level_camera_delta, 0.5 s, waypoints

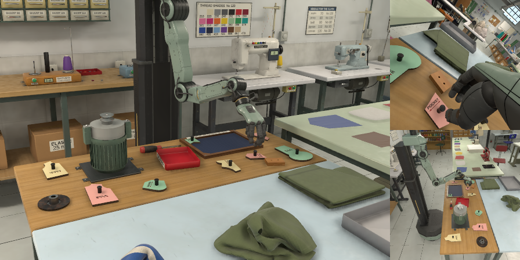R 274 601 1633, 3 100 -6, 45 -7 -89, 25, tips 19 34 148, 30 78 150, 8 79 150, -13 49 80. Base. Camera 679, 1 32 95, 100 -2 0

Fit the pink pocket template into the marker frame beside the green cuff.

R506546503500500500501t500499500m500500500r500500500 B500500500
